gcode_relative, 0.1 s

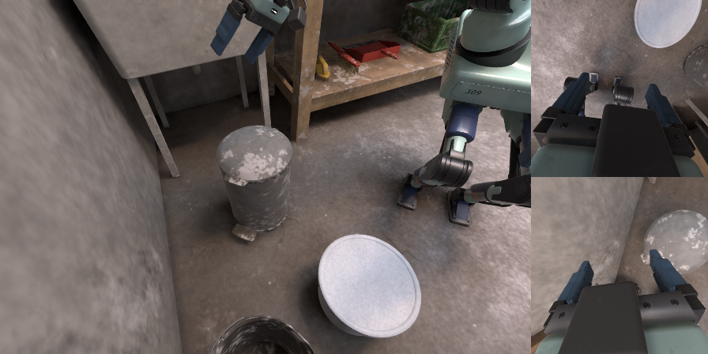R 343 -669 689, 32 -55 -77, -83 23 -51, 94. L 359 -54 599, 0 0 -100, 0 -100 0, 94. Camera 798 -385 919, -56 -29 -78, -41 91 -4

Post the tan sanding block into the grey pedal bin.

M2
